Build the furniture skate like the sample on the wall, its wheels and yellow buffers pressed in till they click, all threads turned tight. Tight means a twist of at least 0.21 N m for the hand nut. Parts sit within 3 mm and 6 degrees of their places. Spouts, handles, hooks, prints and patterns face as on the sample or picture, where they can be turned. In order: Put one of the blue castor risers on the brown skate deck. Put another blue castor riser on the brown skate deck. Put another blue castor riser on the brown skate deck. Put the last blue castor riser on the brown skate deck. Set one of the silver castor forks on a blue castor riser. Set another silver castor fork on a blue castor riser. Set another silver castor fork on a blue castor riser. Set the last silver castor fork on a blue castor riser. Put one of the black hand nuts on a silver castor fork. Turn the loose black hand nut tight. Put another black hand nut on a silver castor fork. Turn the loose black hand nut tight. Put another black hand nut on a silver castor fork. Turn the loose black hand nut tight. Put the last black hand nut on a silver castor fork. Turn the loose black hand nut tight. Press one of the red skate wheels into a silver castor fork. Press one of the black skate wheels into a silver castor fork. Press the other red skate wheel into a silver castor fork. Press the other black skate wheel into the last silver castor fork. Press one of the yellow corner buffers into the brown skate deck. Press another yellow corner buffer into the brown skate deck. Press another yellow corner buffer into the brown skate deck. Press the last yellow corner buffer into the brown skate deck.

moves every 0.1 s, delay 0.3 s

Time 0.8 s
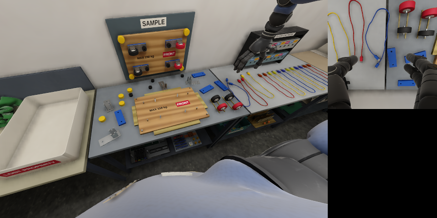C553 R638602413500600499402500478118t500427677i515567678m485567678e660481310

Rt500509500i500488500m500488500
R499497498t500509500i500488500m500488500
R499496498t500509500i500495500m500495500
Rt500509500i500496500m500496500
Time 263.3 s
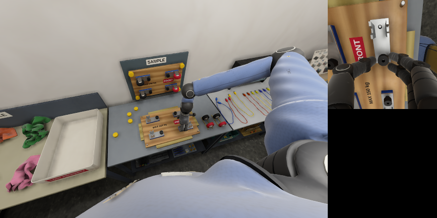C553 R537696356500600500520500402029t500474676i515525678m485525678e633563362

R499499498500452500500
R499499498500452500500e500495500
R499500498500452499500
R499500498500452499500
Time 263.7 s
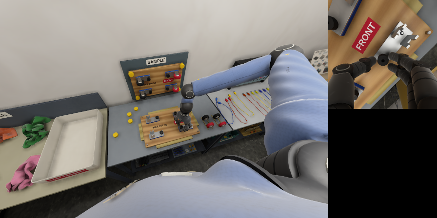C553 R536697355500600500580500441029t500474676i515525678m485525678e632562364

R499500498500452500500e501494500
R500500498500452500500
R500500499500452500500
R500501498500452499500e498497501
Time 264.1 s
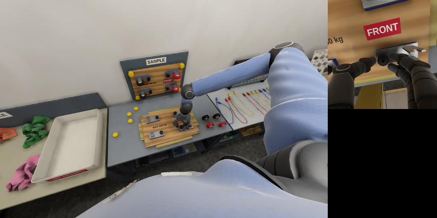C553 R536697355500600500600500509029t500474676i515525678m485525678e630560365

R500500498500452499500
R499500498500451500500e498494500
R500500499500457500500
R500499499500476500500
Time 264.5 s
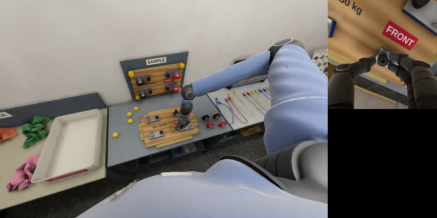C553 R536697355500600500568500573029t500474676i515525678m485525678e629557366

hold
hold
R499499499t500501500i500499500
R499499499500503500500t500504500i500495500m500496500
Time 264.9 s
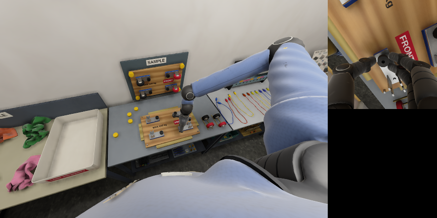C553 R537699354500600500526500597029t500474676i515525678m485525678e628556366

R499499499500507500500
R499499499500513500500t500504500i500495500
R499498499500524500500t500499500i500495500m500496500
R498498499501535500500i500501500e504504498
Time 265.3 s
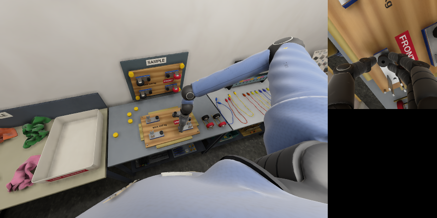C553 R537699354500600500529500596025t500476676i515522678m485523678e628556366

R498499499501542500500i500501500m500496501
R499499499500545500500t500503499i500497499m500499500
R499499499500547500500t500510497i500491497m500494498e504507497
R499499499500547500500t500516494i500486495m500489495
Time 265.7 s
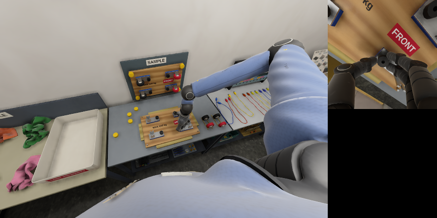C553 R536699355500600501565500576022t500475677i515520678m485520678e629557366

R499499500500547500500t500517494i500486495m500487495e506505497
R499498500500547501500m500487495
R499498500501547501500
R500498499501547500500e505506496
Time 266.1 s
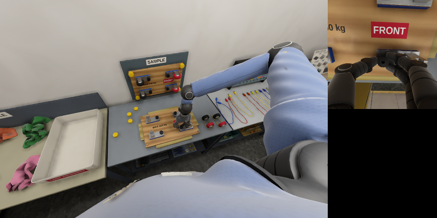C553 R536698355500600500599500516017t500478676i515518677m485519677e630560365

R500498499500547500500
R500498500500548500500e505505496
R500498500500548500500
R500498499500547500500e506505496
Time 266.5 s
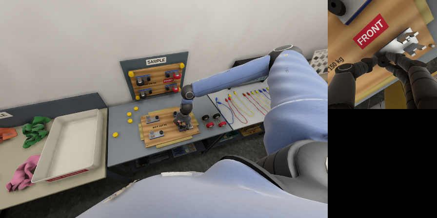C553 R536698355500600500585500448017t500479676i515517677m485518677e631562364

R500498499501547501500
R500498499501547500500e506505496
R500498499500547500500
R500498499500547500500e506504496
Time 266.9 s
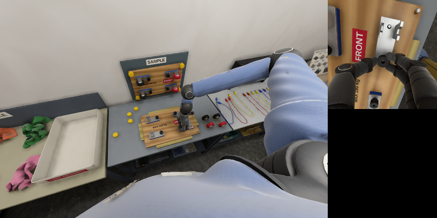C553 R537698355500600500530500405017t500479676i515517677m485518677e633565363

R501498499500547501500
R501498499500547500500e505503496
R501498498500548500500
R500498498501547500500
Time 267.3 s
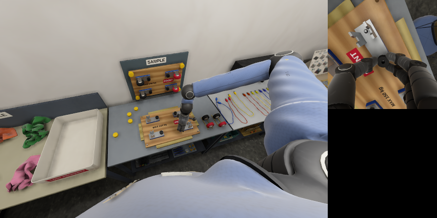C553 R537698355500600500460500408017t500479676i515517677m485518677e634567361

R500498498501547500500e505505496
R500498498500547500500
R500498498500547500500e503503497
R500498498501547500500
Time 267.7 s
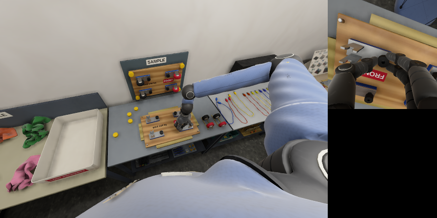C553 R537698355500600500410500457016t500479676i515518678m485519677e636569360

R500498498501547500500e505504496
R500498498500548501500
R499499498500547501500e504504496
R499498498500547500500
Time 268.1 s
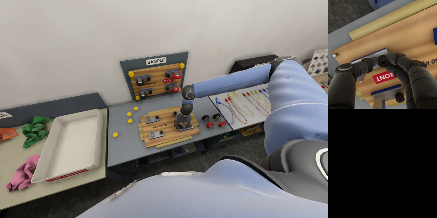C553 R537699355500600500404500526016t500479676i515518678m485519678e636571359

R499498498500547500500
R499499498500547500500e503504497
R499498498500542500500
R499498499500524500500
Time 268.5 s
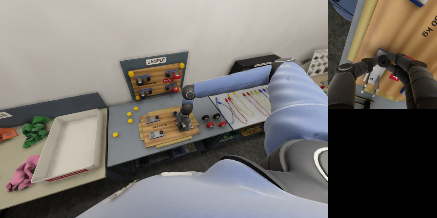C553 R537698355500600500444500583016t500479676i515518678m485519678e637573359

hold
hold
R500499499t500514495i500488496m500490497
R500500499t500506498i500495499m500495499
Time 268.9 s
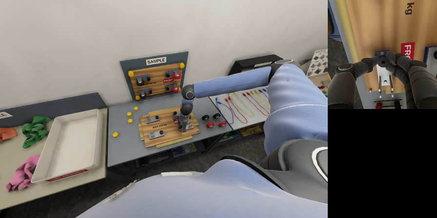C553 R537698354500600500489500599016t500479676i515518678m485519678e637575358

R500499499501498500500t500499500i500501500m500501500
R500498499501495500500t500498500i500502500m500502500
R500498499500484499500t500497500i500503500m500503500
R500497499500472499500t500497500i500503500m500503500e500494501
R500497499500461499500
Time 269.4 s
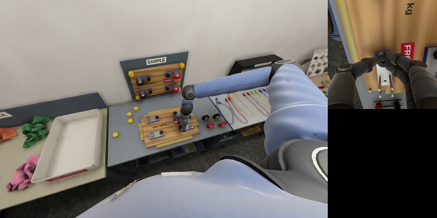C553 R537698355500600501487499599019t500478676i515519678m485520678e637575358

R500497498500455499500
R500497499499452500500t500501500i500500499e501495499
R500496500500452500500
R499497500500452500500t500501500i500502500m500501500
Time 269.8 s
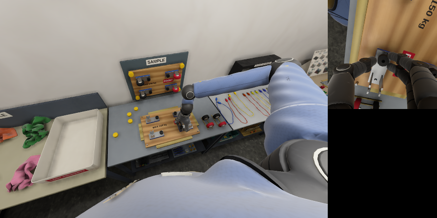C553 R537698355500600500444500583026t500475676i515523678m485523678e637573358

R499497499500452499500e500495501
R499497500500451499500t500499500
R499497500500451499500m500501500e500494501
R499498500500452499500m500501500
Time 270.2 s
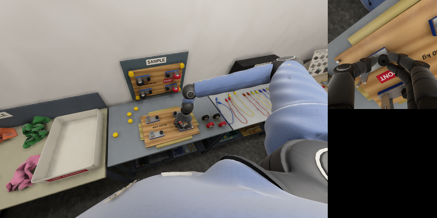C553 R537697355500600500403500524025t500475676i515524678m485523678e637571359

R499498500500452500500t500499500e500494500
R499499499500452500500
R498498499500452500500
R498499499500452499500e498493503
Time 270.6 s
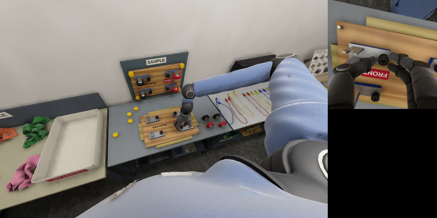C553 R537697355500600500412500453027t500475676i515524678m485524678e636569360

R498499500500451499500
R498498500500451499500
R499499498500452499500
R499499498500452500500e500495500
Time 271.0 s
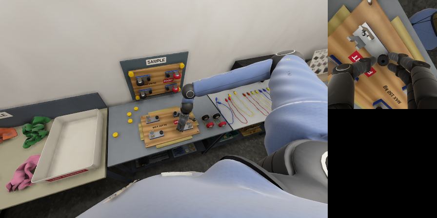C553 R537697356500600500466500406028t500474676i515524678m485525678e634566361

R499498499500452500500
R498498499500452500500
R498499498500452499500e498495502
R498499498500452499500
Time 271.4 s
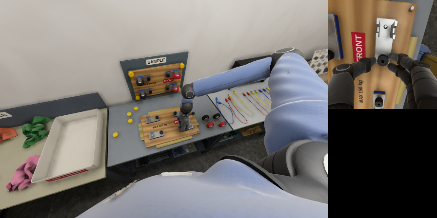C553 R537697356500600500537500407028t500474676i515524678m485525678e633564362

R498499498500452500500e499493501
R499500498500451500500
R500500498500451500500
R500500498500452499500
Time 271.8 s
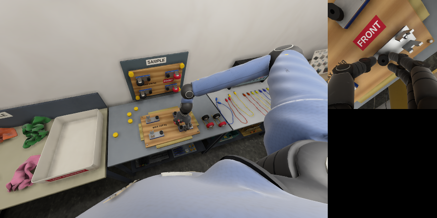C553 R536697355500600500590500456028t500474676i515524678m485525678e631562364

R500500498500452499500e499496501
R499500498500452500500
R499500498500452500500e501494500
R500500498500452499500
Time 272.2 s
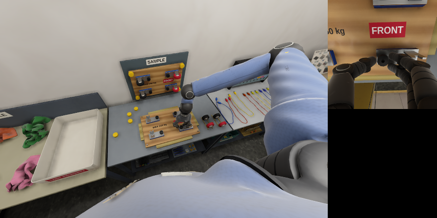C553 R536697355500600500596500527028t500474676i515524678m485525678e630560365

R500500499500452499500
R500501498500458500500e500497499
R500500498500476500500
R499498499500492500500
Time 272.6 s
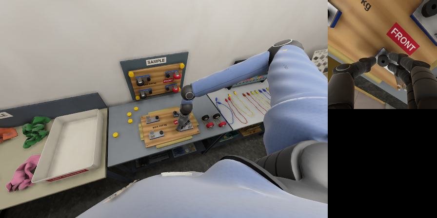C553 R537698355500600500554500584028t500474676i515524678m485525678e629558366

R499498499
hold
Rt500504500i500495500m500495500
R499499499500501500500
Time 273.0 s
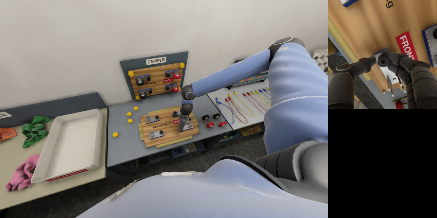C553 R537698354500600500525500597028t500474676i515524678m485525678e628556366

R499498499500504500500t500504500i500495500m500495500
R499498499500508500500t500499500i500500499m500495500
R499499499500515500500t500501500i500499500m500499500
R499499499500526500500t500507498i500494498m500494498
R499499499500536500500t500514495i500490497m500491496e503505497
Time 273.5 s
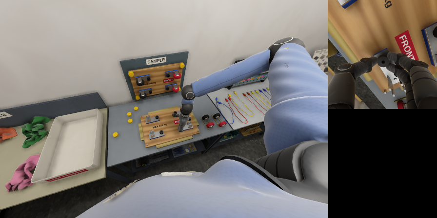C553 R537698354500600500529500596022t500477677i515521678m485521678e628556366

R498499499501543500500t500514495i500490497m500489496
R498498500501546500500t500515494i500489496m500489496e504506497
R499498500500547501500t500516494i500488496m500488496
R499498500500547501500e506505495
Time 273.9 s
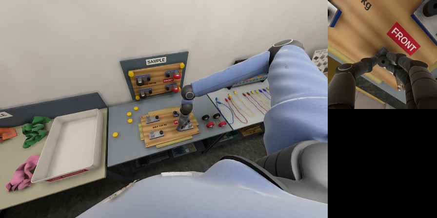C553 R536698355500600500567500574018t500478676i515519678m485519678e629558366

R499498500500547500500
R499498500500547500500i500489496
R500498500501548500500e506505496
R500498500501548500500
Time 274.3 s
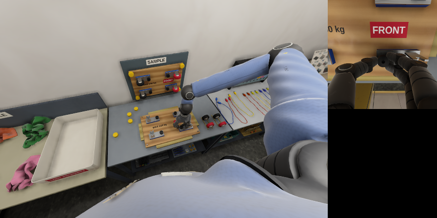C553 R536699355500600500599500513017t500479676i515518678m485518678e630561365

R500498500500547500500
R501498500500547501500e507505494
R501498500501547501500
R501498499501547500500
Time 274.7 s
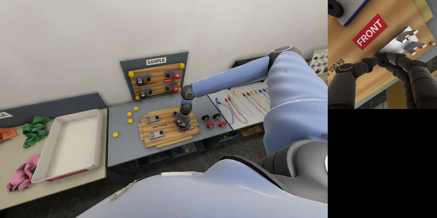C553 R536699355500600500583500444017t500479676i515519678m485518678e631563364

R501498499500547500500e505504496
R501498499500547500500
R501498499500547500500
R501498499500547500500e505504496
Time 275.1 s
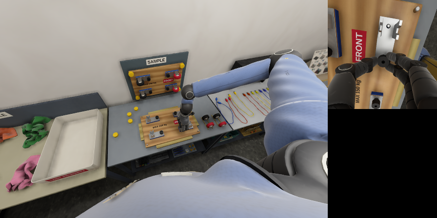C553 R537699355500600500526500404017t500479676i515518677m485518678e633566362

R501498498501547500500
R501498498501547500500
R501499498500547500500e505504496
R501498498500547500500
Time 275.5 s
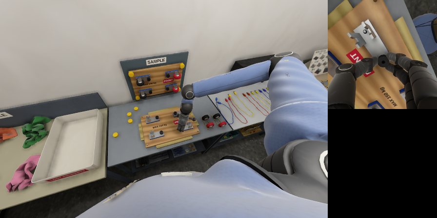C553 R537699356500600500457500410016t500479676i515519678m485518678e634568361

R500498497501547500500
R500499497501548500500e506505496
R500498497500548501500
R499498497500547500500e504504497
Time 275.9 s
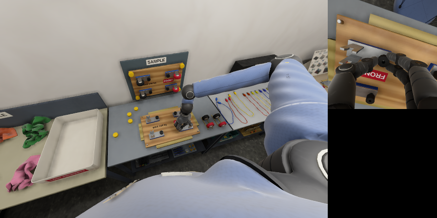C553 R537699355500600500408500460016t500479676i515519678m485518678e636570360

R499499498500547500500
R499498498500547500500e503503497
R499498498500547500500
R499499498500547500500
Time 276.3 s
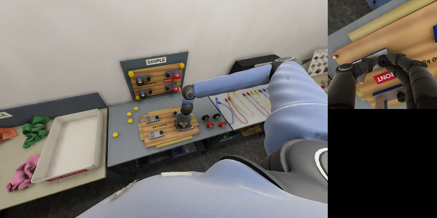C553 R537699355500600500405500530016t500479676i515519678m485518678e636572359

R499498498501547500500e504504497
R498498498501547500500
R498499499500538500500
R499498499500520500500
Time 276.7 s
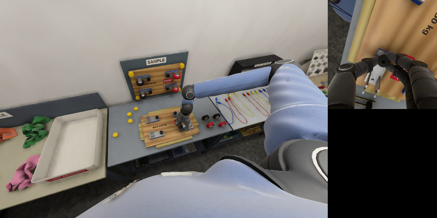C553 R537699355500600500447500585016t500480676i515519678m485518678e637575358

hold
hold
R499499499t500512495i500491497m500491496
R499500499t500505498i500497499m500496499
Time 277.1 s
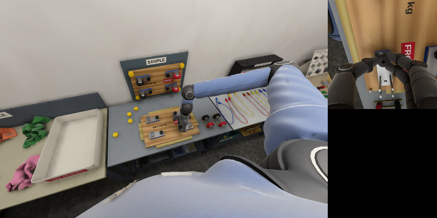C553 R537699354500600500489500599016t500479676i515519678m485518678e637576358

R499499499500498500500t500499500i500501500m500501500
R500498499500495500500t500498500i500502500m500502500
R500498499500484500500t500497500i500503500m500503500e503495499
R500497499500472500500t500497500i500503500m500504500
R499496499500461500500
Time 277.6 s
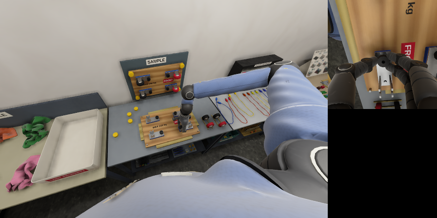C553 R537699355500600500487500599019t500478676i515520678m485519678e637576358

R500497499500455499500e503494500
R500497499500452499500i500501500m500502500
R500497499500452499500i500501500
R499497500500452499500i500501500e501494501
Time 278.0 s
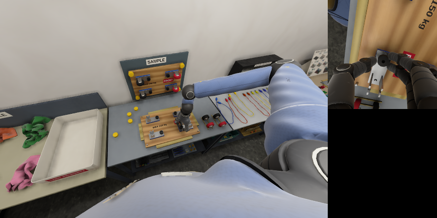C553 R537698355500600500443500582026t500475676i515523678m485523678e637574358

R499497500500452500500t500499500i500501500m500501500
R499497500500451500500e501492500
R500498499500451499500
R499497500500452499500
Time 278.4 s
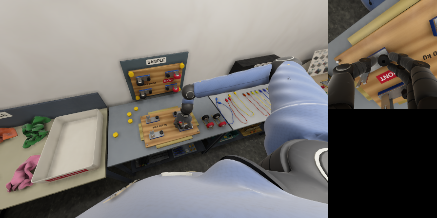C553 R537697355500600500403500524027t500474676i515524678m485524678e636572359

R499498500500452499500
R499498500500452499500e501495501
R498499500500452500500
R498499500500452500500e499493501
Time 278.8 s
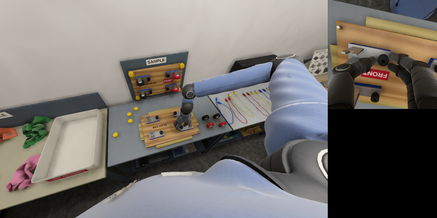C553 R537697355500600500412500453029t500474676i515525678m485525678e636570360

R498499499500452499500
R498498499500451499500
R498498498500451499500
R499498498500452500500e500494500
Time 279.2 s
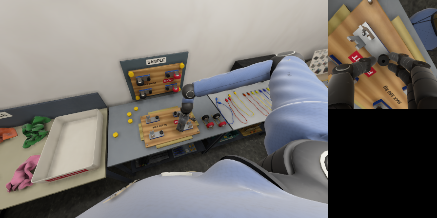C553 R537697356500600500466500406029t500474676i515525678m485525678e635567361

R499499498500452500500
R499499499500452500500
R498499499500452499500e499495502
R498499498500452499500
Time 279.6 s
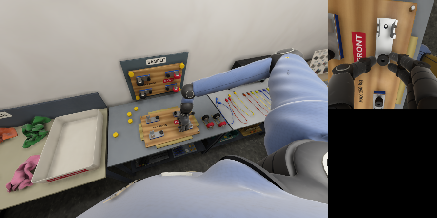C553 R537697355500600500538500407029t500474676i515525678m485525678e633565362

R499499498500452499500
R499499498500452500500e500494500
R499500498500452500500
R499500498500452500500
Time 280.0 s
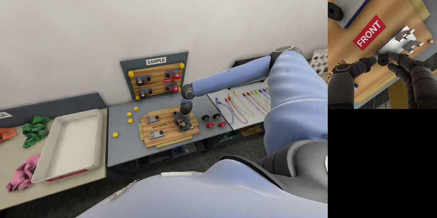C553 R536697355500600500590500456029t500474676i515525678m485525678e632563363

R500500498500451499500e501495501
R500500498500451499500
R499501498500452499500
R500500498500452500500e500496499
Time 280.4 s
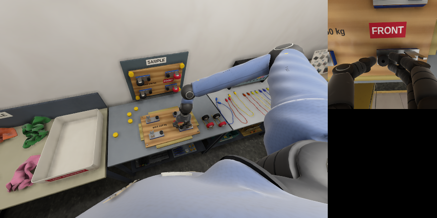C553 R536698355500600500596500527029t500474676i515525678m485525678e631561364

R500500498500452500500
R500500498500458500500
R500500499500476500500
R500499499
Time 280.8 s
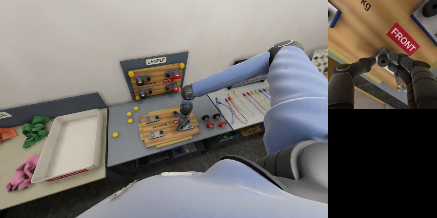C553 R537698355500600500553500584029t500474676i515525678m485525678e629558365

hold
R499498499500500499500
hold
R499499499500500500500
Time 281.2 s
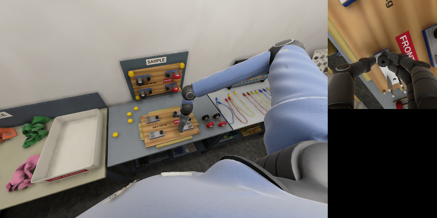C553 R537698354500600500526500597029t500474676i515525678m485525678e629557365

hold
hold
R499499499500501500500t500504500i500495500m500495500
R499499499500503500500e502498499
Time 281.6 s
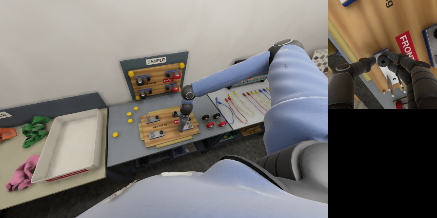C553 R537698354500600500526500597029t500474676i515525678m485525678e629557366

R499498499500507500500t500504500i500495500m500495500
R499498499500513500500t500499500i500499500m500495500
R499499499500524500500m500495500
R499499499501534500500t500504499i500497499m500497499
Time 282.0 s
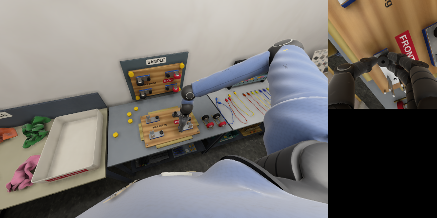C553 R537699355500600500529500596023t500476676i515522678m485521678e629558366

R498499499501542500500t500511497i500491497m500493497e505505498
R498499499500546500500t500517494i500487496m500488495
R499499500500547500500t500516494i500488496m500488495
R499498500500547501500t500516494i500487496m500487496e506504495
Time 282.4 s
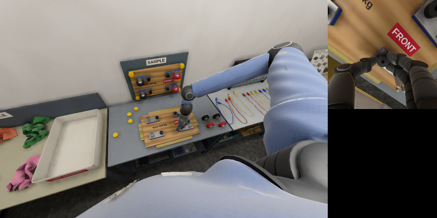C553 R537699355500600500565500576020t500477676i515520678m485519678e629560365

R499498500501547501500m500488496
R499498500501547500500
R499498500500547500500
R500498500500547501500e506504495
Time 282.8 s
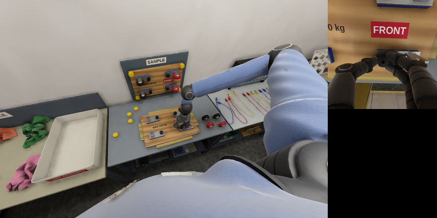C553 R536699355500600500599500516016t500479676i515518678m485517678e630561364

R500498500500547501500
R500499500500547500500
R500499500500548500500
R500498500501548500500e505505496
